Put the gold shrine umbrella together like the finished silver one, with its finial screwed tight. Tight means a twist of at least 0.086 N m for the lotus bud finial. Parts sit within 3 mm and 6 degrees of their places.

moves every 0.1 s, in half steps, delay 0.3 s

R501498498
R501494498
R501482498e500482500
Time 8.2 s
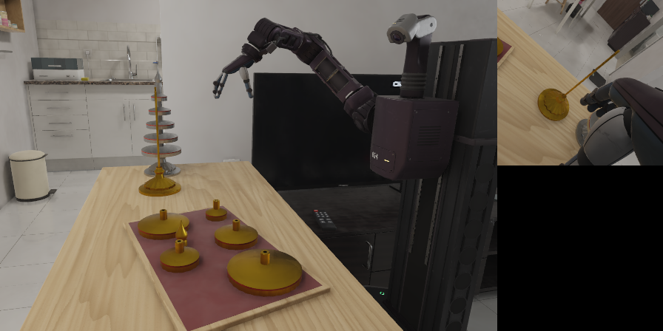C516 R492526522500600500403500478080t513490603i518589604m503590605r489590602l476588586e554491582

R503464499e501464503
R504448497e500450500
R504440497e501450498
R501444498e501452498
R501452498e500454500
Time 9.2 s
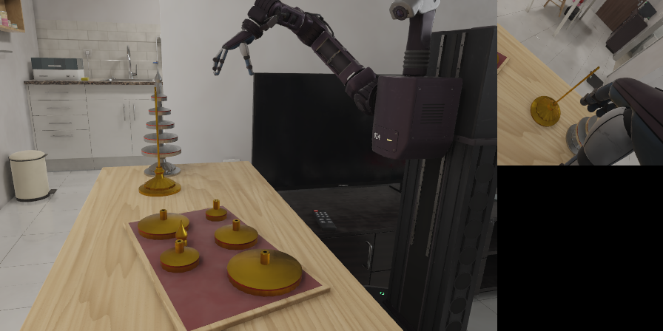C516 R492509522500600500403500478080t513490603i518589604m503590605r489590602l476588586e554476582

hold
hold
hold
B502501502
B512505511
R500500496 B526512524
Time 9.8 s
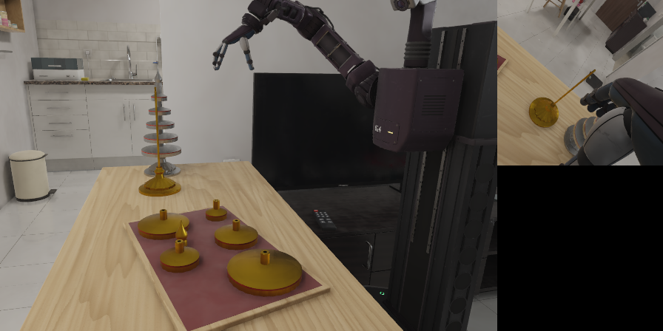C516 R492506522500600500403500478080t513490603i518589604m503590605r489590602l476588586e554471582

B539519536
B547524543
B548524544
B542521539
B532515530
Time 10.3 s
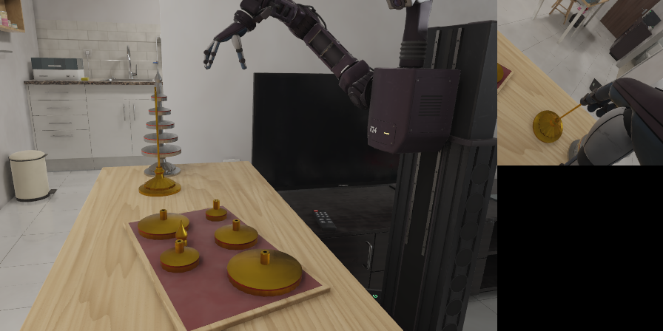C516 R484506508500600499404500472080t513490603i518589604m503590605r489590602l476588586e542471570

B517508516
hold
hold
hold
hold
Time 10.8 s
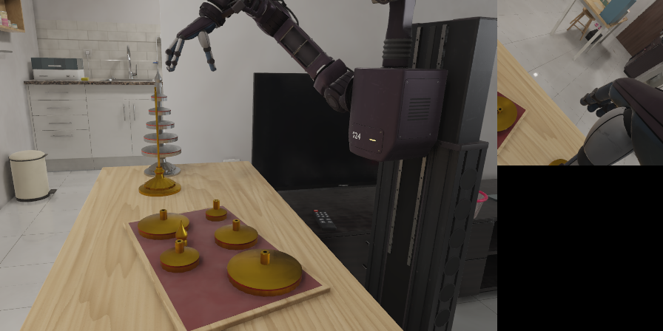C516 R469507475500600500408500460080t513490603i518589604m503590605r489590602l476588586e520471546

hold
hold
hold
hold
hold
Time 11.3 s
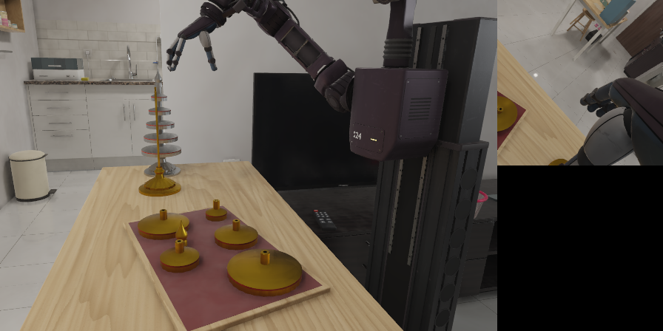C516 R469507476500600500408500460080t513490603i518589604m503590605r489590602l476588586e520471546

hold
E488500
E465500
E441500
E430500
E442500
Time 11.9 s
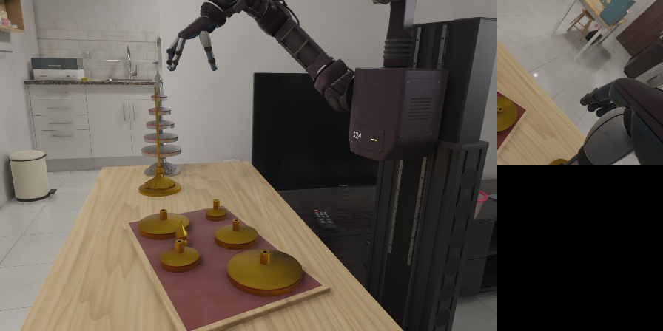C516 R470506476500600500408500460080t513490603i518589604m503590605r489590602l476588586e520471546

hold
hold
hold
hold
hold
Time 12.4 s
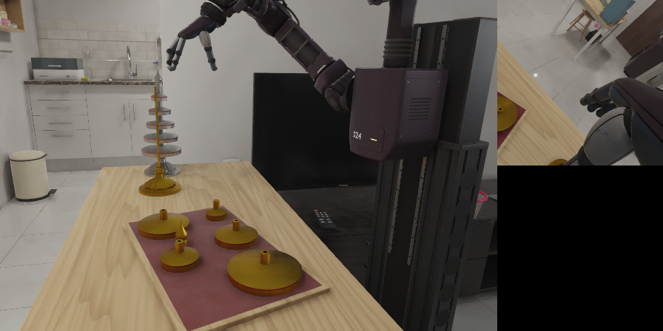C516 R470506476500600500408500460080t513490603i518589604m503590605r489590602l476588586e520471546

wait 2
Rm500498500
Ri498500500m500484499r500491501l500498501
Ri496500500m500463488r500464495l502480506
Ri496500500m501453468r502446473l505455497
Ri497500500m502464463r502456456l506448473
Rm501484473l504467460
Rm501496488l502489468
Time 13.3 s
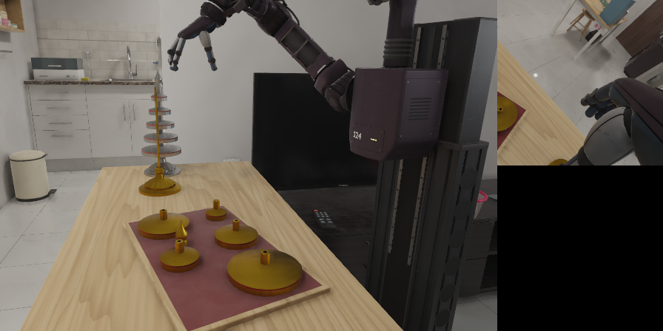C516 R470506476500600500408500460078t513490603i516589604m503572603r489577603l477583588e520471546

Rm500499494l500500488
Rt500501500i500499500m500500496r500501495l500501496
R505502493t500512501i500489501m500500497r500501496
R509506486498500499500t500514501i500486501
R514518473t500514501i500485501
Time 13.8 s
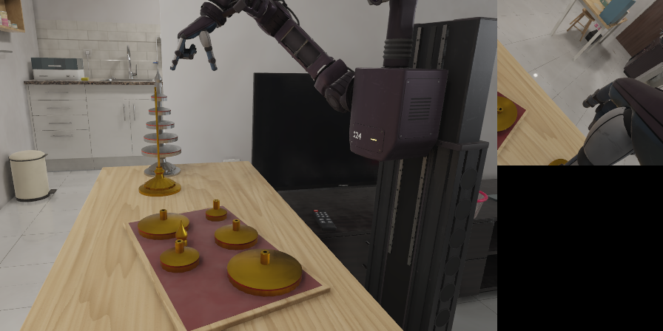C516 R470506476500600500408500460060t513489603i513589604m505537565r491533559l482532552e520471546

R518528462494498498500t500512500i500487500
R523544449493498495500t500513500i500487500
R528558438489498494500t500505500i500497500
R531572428486498493500t501515498i501487498m500500498r500500498l500500498
R536578422482498491500t500502500i500497500m501500500r501500500l500499500e478514462
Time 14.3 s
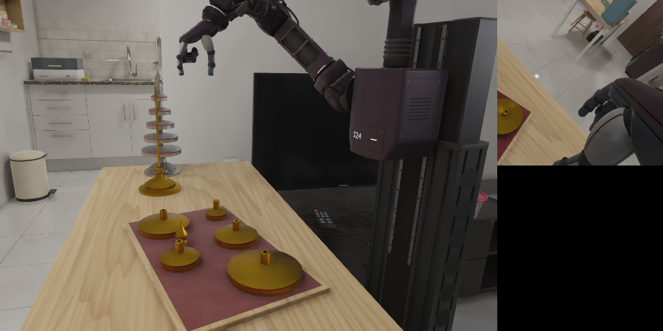C516 R472510471501600498408500460035t513506605i513571605m505537562r491534556l482533550e519471544

R536580420480496490500t500502500m500500501r500500501e477516457
R538582420478496490500t500505499i500494499m500500501r500500501l501500500e476520455
R539582419476496489500t499500500i499501500l501500500
R541580419476496489500
R545578421476496489500
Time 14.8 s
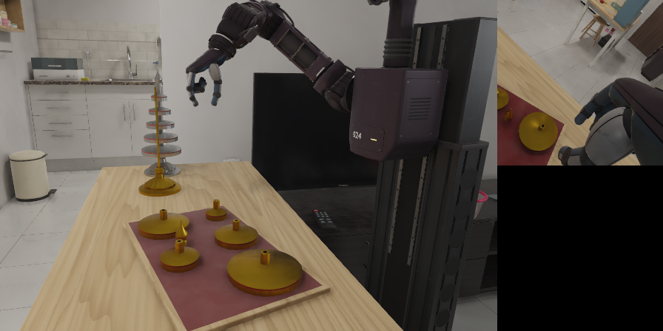C516 R479526454507599486409501458019t513517604i513560605m506537562r492534555l482532550e514474535

R547576419476496489500
R550576418476496489500t500499500
R550574418476498489500
R550572418478498490500
R549572420480498490500
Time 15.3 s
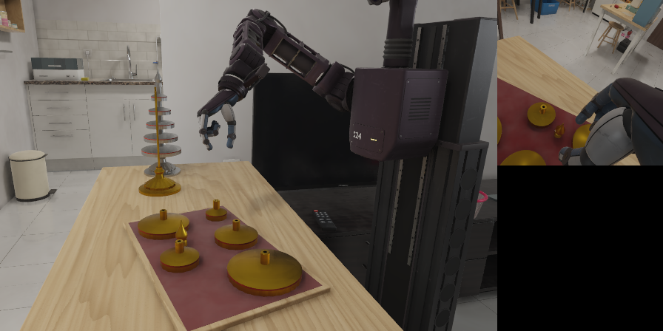C516 R489546434517593468411501455019t512517604i512561605m505537562r492534556l482533550e507482522

R545568425483498494500e484580441
R540562434487498495500e491574445
R531552445491500496500e496564454
R525544456493500497500e499554463
R518534468494500500500
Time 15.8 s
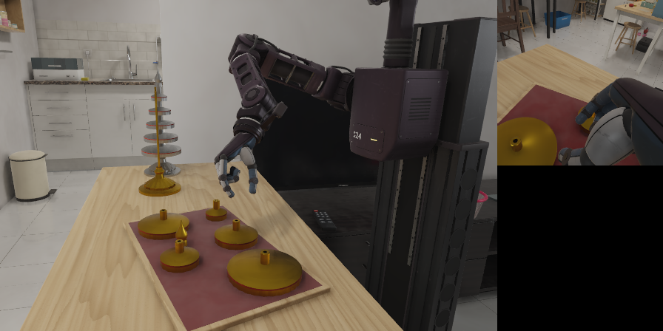C516 R500563414526585454412501452020t512517604i512561605m505537562r492534556l482533550e501500507

R515524478
R509514486
hold
hold
hold
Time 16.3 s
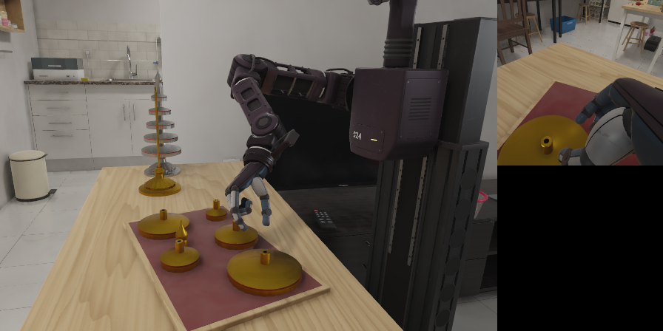C516 R506573404528582450412500452020t512517604i512561605m505537562r492534556l482533550e501512498

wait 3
R503498499
hold
hold
R503500499
R506506496
R509514493
R515524484
R517532478
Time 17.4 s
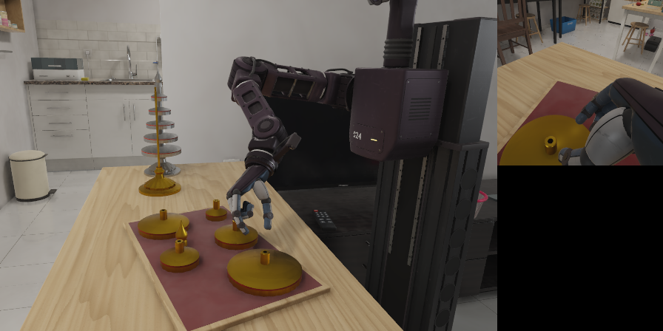C516 R506574403528582450412500452020t512517604i512561605m505537562r492534556l482533550e501513497

R517536477
R515534478
R511526483
R509518488
hold
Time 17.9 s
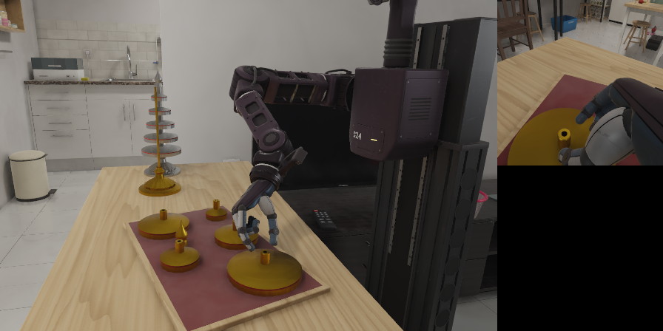C516 R509581399528582450412500452020t512517604i512561605m505537562r492534556l482533550e502518493

hold
R502500501
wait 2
Rt500505500i500496500
hold
Ri500496500
Rt500504500i500496500
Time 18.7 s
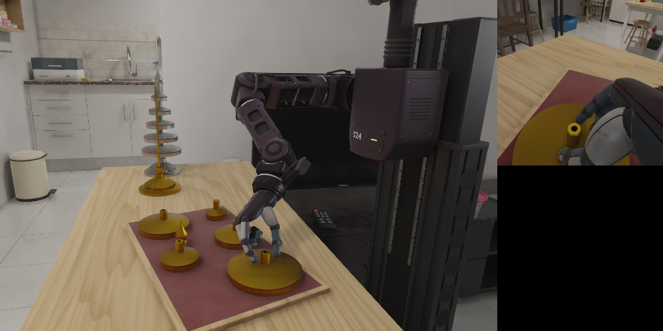C516 R510584397528582450412500452020t512517604i512561605m505537562r492534556l482533550e503522490

Rt500503500i500496500
Rt500504500i500496500
Rt500504500i500496500
Ri500496500
Rt500504500i500499500
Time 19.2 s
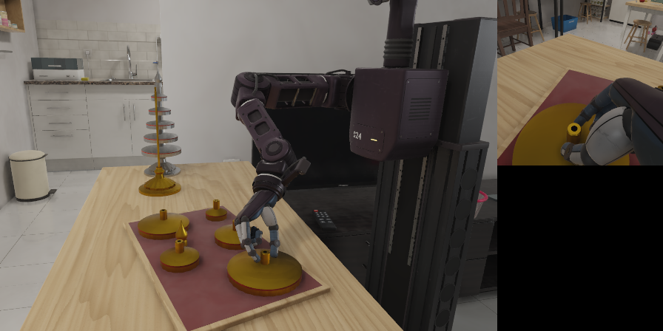C516 R510584397528582450412500452010t512523604i513556605m505537562r492534556l482533550e503522491

Rt500504500i500501500
Rt501502499i501496499
Rt501506498i502491497m500500498r500500498l500500498
Rt501507498i502489497m500500497
Rr500500497
R503498499t501508498m500500497l501500498
Rt501505499i500495499r500500498
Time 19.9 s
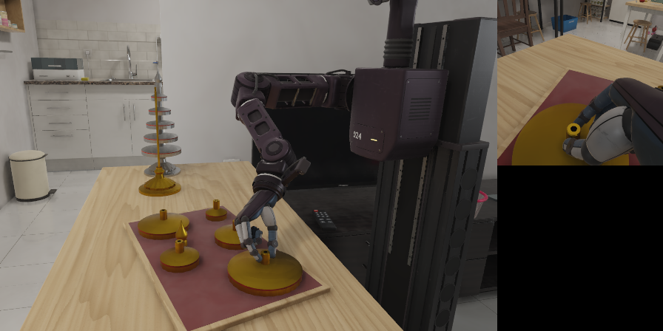C516 R510584397528582450412500452005t513527604i513552605m505537562r492534555l482533550e503522491

Rt501504499i500497499m500500497r500500498l500500498
Rl500501499
Rr500501499
R502498501
R502490501
R500478504
R494460511
R487448523
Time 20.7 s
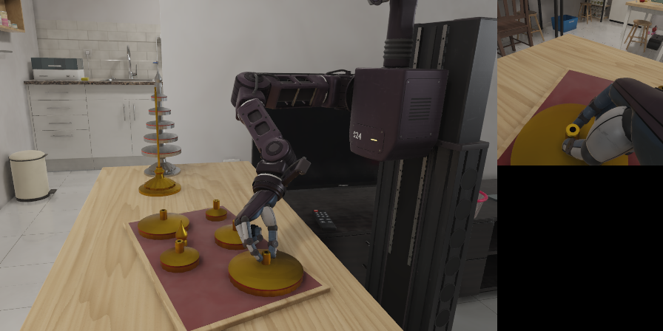C516 R510584397528582450412500452005t513527604i513552605m505537556r492534551l482534546e503522490

R475432538e489438541
R468424552e489424558
R459414564500502500500t500506498i500494498r500500499l500500499
R456412571500506500500m500500499r500501498
R453412574500510500500t501507498i501493498
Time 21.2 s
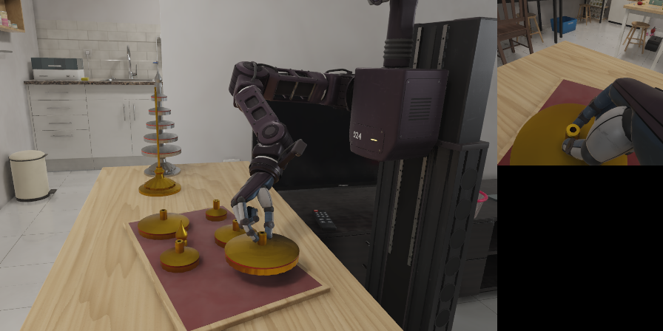C516 R508575401527582450412500452005t513527604i513552605m505537556r492534551l482534546e502514495

R452414576502512501500t501508498i501492498m500500498l500501499
R452416578503512499500r499501498l500501498
R450418582503512499500m500501498e522438585
R450420584500514500500t501508498e525444586
R448424583500516500500
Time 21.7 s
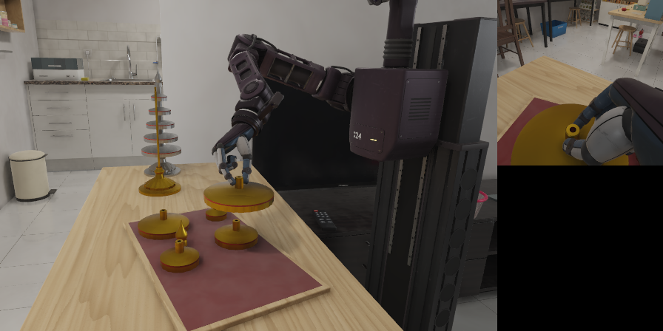C516 R497554418524582448410499457004t513527604i513551605m505537555r492535549l482534545e501496514

R447426585500516500500
R446428587502516501500
R446430589502518501500
R446432589502518501500
R443438590500518500500e526498567
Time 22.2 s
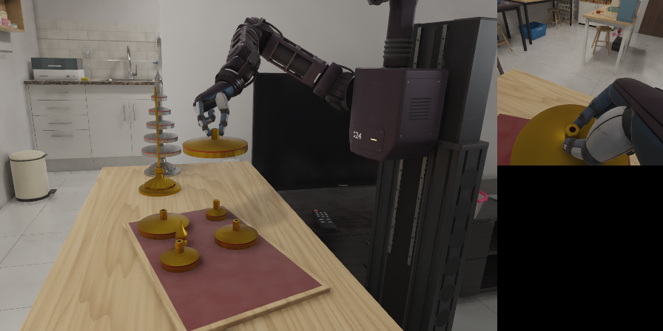C516 R484535438518582445405500468004t513527604i513551605m505538554r491536548l482535543e507484535

R443442590500516500500e526502563
R442446593500516500500e523508558
R443448594502516501500
R441452595502516501500
R440458597502514501500
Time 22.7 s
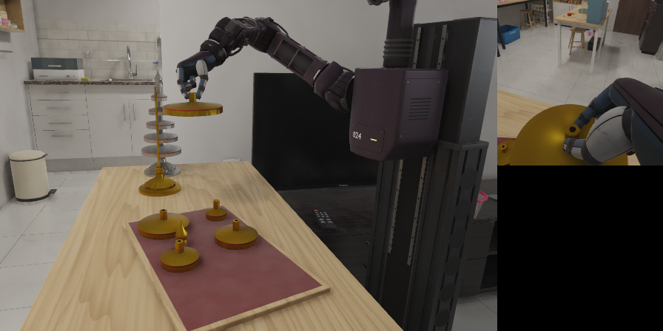C516 R469520461510582443402500483004t513527604i513551605m505538554r491536548l482535543e513483553

R439464599500514500500
R439470601500512500500e511518532
R440476597500510500500e508516524
R442482593502508501500e505520521
R449494585e499520515
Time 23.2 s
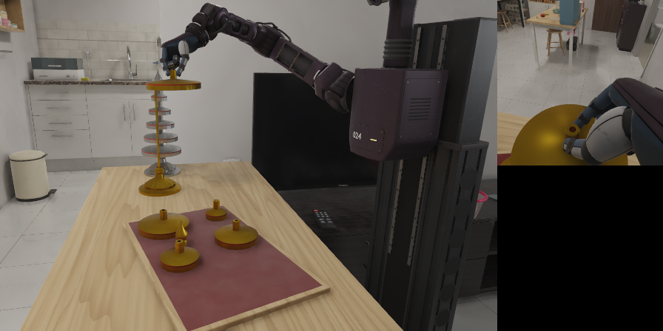C516 R455509485503582443400500495004t513527604i513551605m505538554r491536548l482535543e517487564

R456502573e498516510
R466510556
R475512544
R486516527499500502500
R493516512
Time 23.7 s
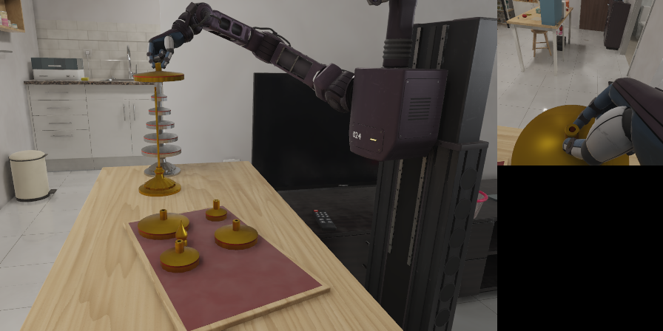C516 R441506507501582443400501500004t513527604i513551605m505538554r491536548l482535543e518492568

R499510502
hold
hold
hold
hold
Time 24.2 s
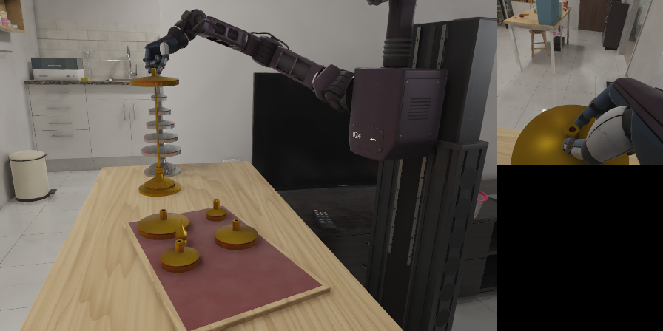C516 R437510514500582443400500500004t513527604i513551605m505538554r491536548l482535543e517495570

hold
R503498497
hold
hold
hold
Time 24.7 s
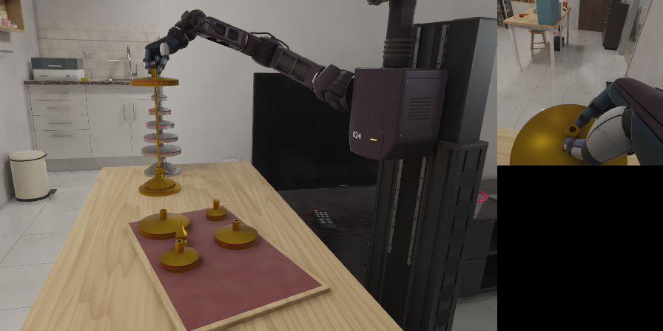C516 R437510514500582443400500500004t513527604i513551605m505538554r491536548l482535543e517495570

hold
hold
R504500500
R504504500
R503508499
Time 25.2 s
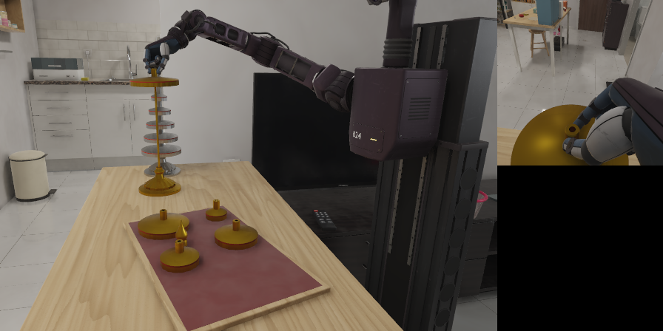C516 R437510513500582443400500500004t513527604i513551605m505538554r491536548l482535543e517495570

R503510499
R503512497
hold
hold
hold
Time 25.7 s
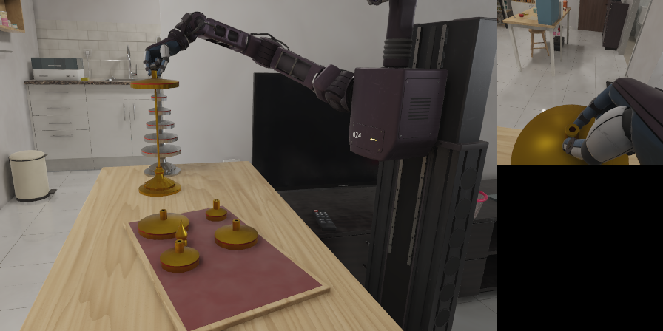C516 R437512513500582443400500500004t513527604i513551605m505538554r491536548l482535543e517495570

R503506499
R502516501
R502532501
R502546501
R503564499
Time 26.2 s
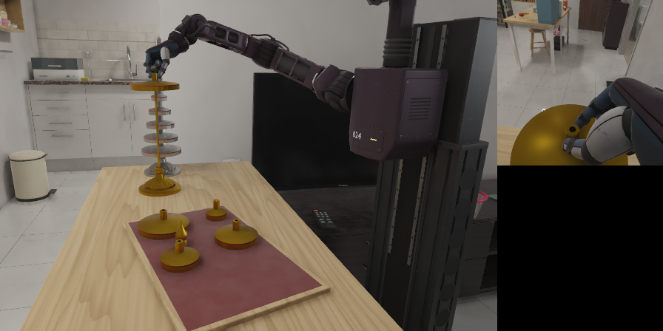C516 R437513513500582443400500500004t513527604i513551605m505538554r491536548l482535543e517496571

R503578499
R503590499
R503596499
R503600499
R503602499
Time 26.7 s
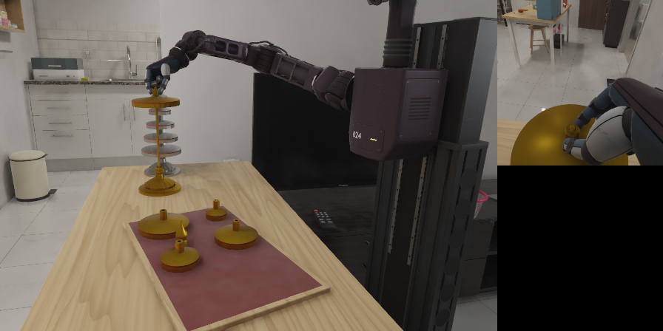C516 R437526513500582443400500500004t513527604i513551605m505538554r491536548l482535543e518502574

R503596499
R503588499e493538502
R503578499
R503568499
R503554499
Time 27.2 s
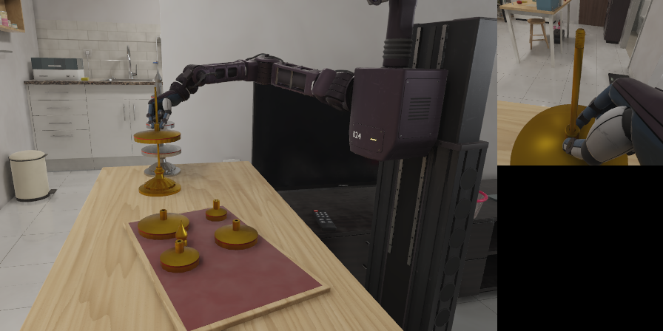C516 R437550513500582443400500500004t513527604i513551605m505538554r491536548l482535543e517510576

R503544499
R502530501
R502520501
hold
hold
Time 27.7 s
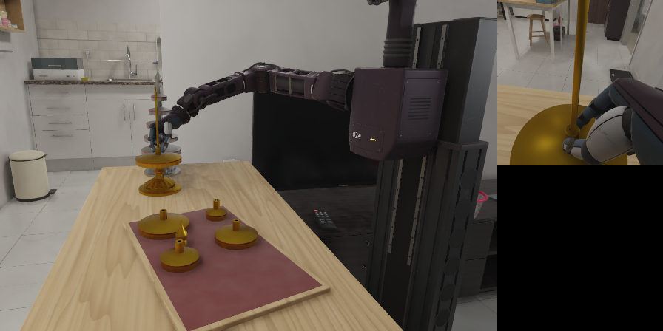C516 R437566513500582443400500500004t513527604i513551605m505538554r491536548l482535543e515516575

hold
Rt501507498i501494498m500500499r500500499
Rt500502499i500498499m500500499
Rt500499500i500501500m500500501r500500501
Rt500497500i500503500m500500501r500500501
Rt500495500i500505500
R503500499
Rm500500502r500500501l500500501
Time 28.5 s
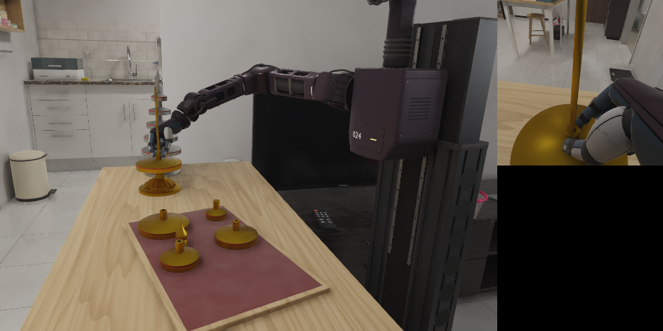C516 R437569514500582443400500500006t513526604i513552605m506538553r491536547l482535543e515517575

Rm500499504l501498502
Rm500500505r500497503l500499504
Rr500499503l500499503
Rm500501503
Rm500500502r500500502l500500501
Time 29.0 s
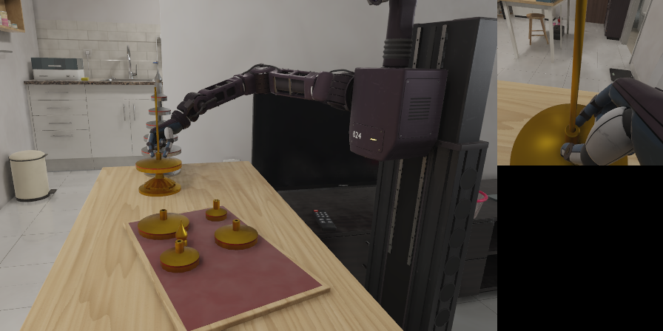C516 R437569514500582443400500500013t512522604i513557605m506537556r491536549l482534544e515517575

Rl501500501
Rm500500501r500500502l501500501
R504496501t500498500i500502500m500500501r500500502l501500501
R505492510l500500501
R512484519t500498500r500500502l500500501
R524474528m500499501l500500501
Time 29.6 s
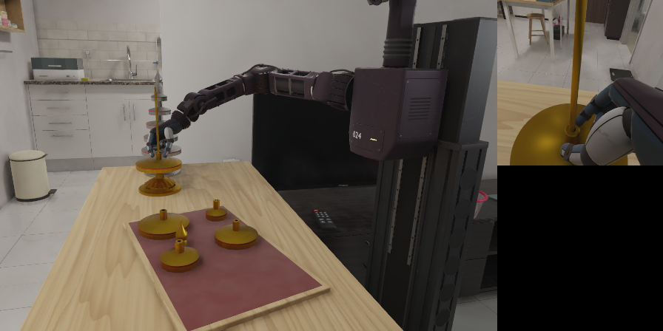C516 R437569514500582443400500500013t512521604i513557605m506537560r491534553l482533548e515517575

R542464524
R560462516
R569466498
R568472478
R562482455501496498500
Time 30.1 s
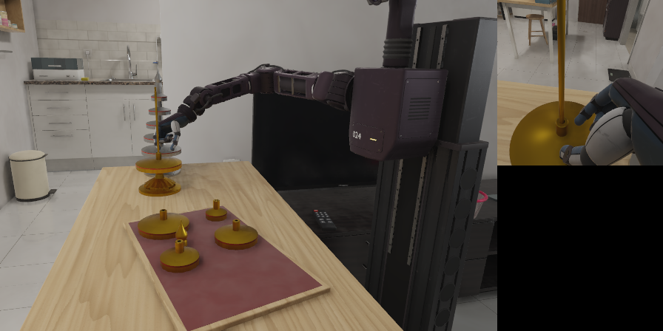C516 R443564519500582443400500500016t512519604i513559605m506537562r491534555l482533549e520517580

R552492434501494498500
R539502412500492500500
R527510395500492500500e451472454
R514516383500490500500e437470436
R502518381500490500500
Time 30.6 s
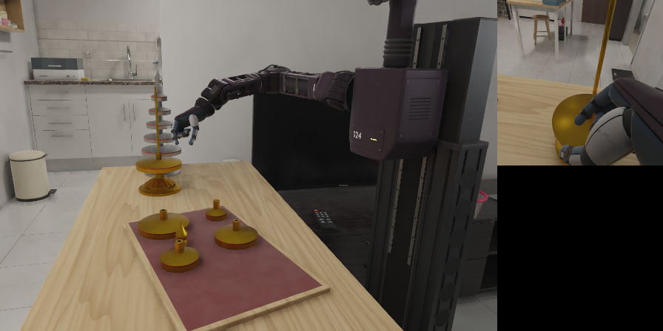C516 R457559510501582443400500498016t512519604i513559605m506537562r491534555l482533550e526518586

R495522381500490500500
R489524381500490500500
R486524384498490499500
R484524387500490500500
R485524396500492500500e460504406
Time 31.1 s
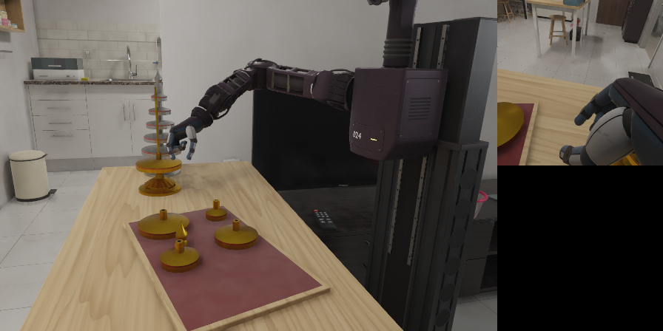C516 R458564482506582444400500490016t512519604i513559605m506537562r491534555l482533550e511513570

R490522407499494502500
R493522423499496502500
R497520439
R502518456499498502500
R506516468
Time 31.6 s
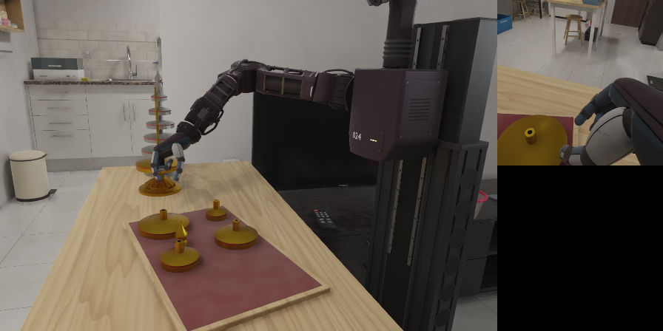C516 R455570457510582444402501483016t512519604i513559605m506537562r491534555l482533550e500514547

R505512481
R503504493500500500500
hold
hold
hold
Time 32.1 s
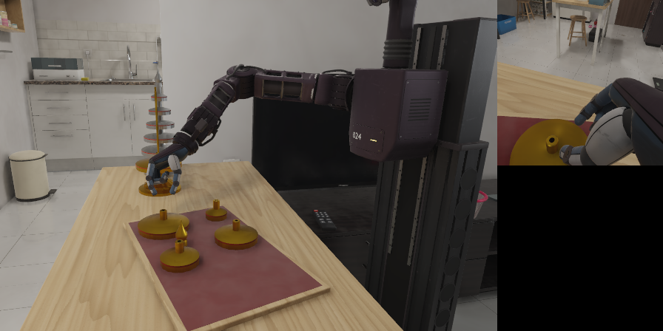C516 R455574448510582444402500481016t512519604i513559605m506537562r491534555l482533550e497518537

hold
R504506495
R504514489
R505526481
R505532476
R507536475
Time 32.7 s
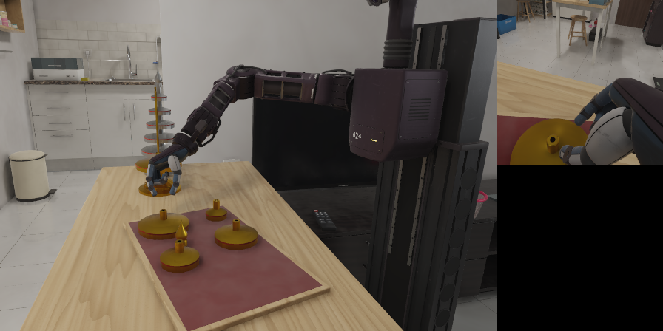C516 R455575448511582444402500481016t512519604i513559605m506537562r491534555l482533550e497518537

R507534477
R507526481
R505516487
R503506493
hold
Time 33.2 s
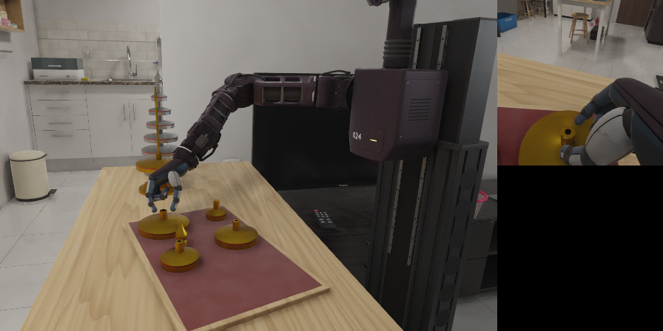C516 R456583443511582444402500481016t512519604i513559605m506537562r491534555l482533550e496524532

R503500499
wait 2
Rt500505500i499496500
hold
Ri500495500
Rt500504500i501495500
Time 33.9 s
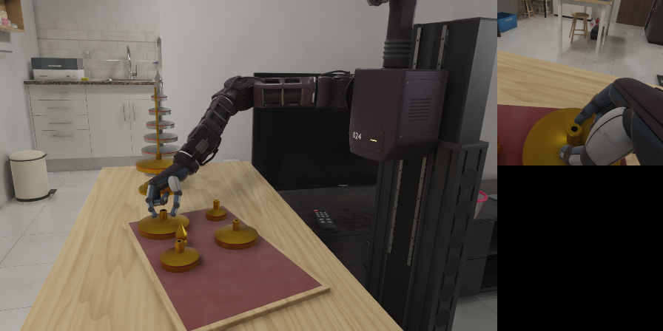C516 R456584441511582444402500481016t512519604i513559605m506537562r491534555l482533550e496526530

Rt500503500i500495500
Rt500503500i500495500
Rt500504500i500495500
Rt500501500i500497499
Rt501506498i501493497m500500499r500500499
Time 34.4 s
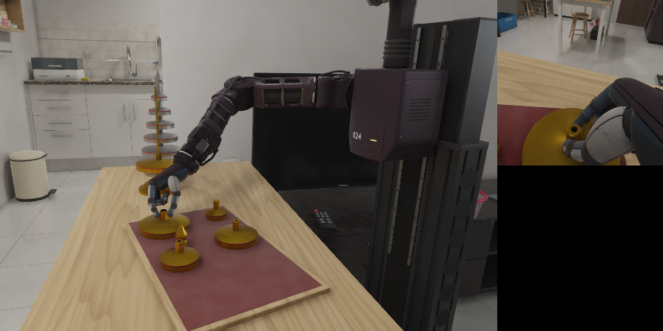C516 R456584441511582444402500481006t512526604i513552606m506536562r491534555l482533550e496526530

Rt501509497i502491496m500500497r500500497l501500498
Ri501492497
Ri501492498m500500497
Rm500500497r500500498l500500498
Rr500500498
Rm500500497r500500498l500500498
R503496499
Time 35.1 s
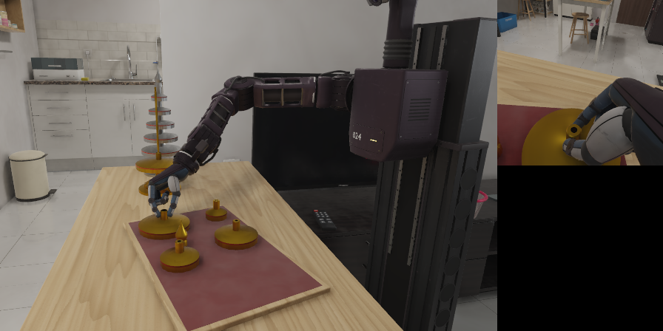C516 R456585441511582444402500481004t513527604i513551605m506537559r492534553l482533548e496526530

R503488499m500500498r500500498l500501498
R502478501m500500498
R499460508
R498442516m500501498r500501498l500501499e502456518
R493422529e506438530
R491410541500502500500
